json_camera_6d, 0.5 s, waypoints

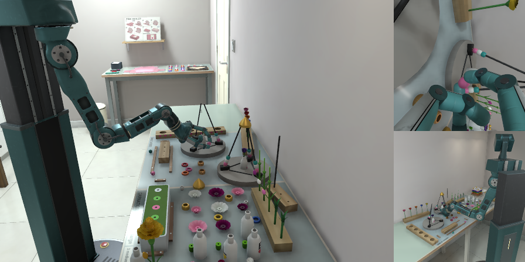R 46 59 1331, 88 47 -6, 19 -47 -86, 22, tips 0 29 104, 14 8 149, -12 7 154. Base. Camera 620, -3 -93 -36
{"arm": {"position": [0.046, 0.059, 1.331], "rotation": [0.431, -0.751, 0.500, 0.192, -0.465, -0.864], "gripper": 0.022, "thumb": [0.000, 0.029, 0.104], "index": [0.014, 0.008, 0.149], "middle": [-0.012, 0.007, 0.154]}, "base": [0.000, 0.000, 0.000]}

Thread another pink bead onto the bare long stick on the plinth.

{"arm": {"position": [0.023, 0.065, 1.337], "rotation": [0.598, -0.771, 0.221, 0.082, -0.215, -0.973], "gripper": 0.008, "thumb": [0.000, 0.028, 0.104], "index": [0.010, 0.007, 0.148], "middle": [-0.006, 0.003, 0.151]}, "base": [0.000, 0.000, 0.000]}
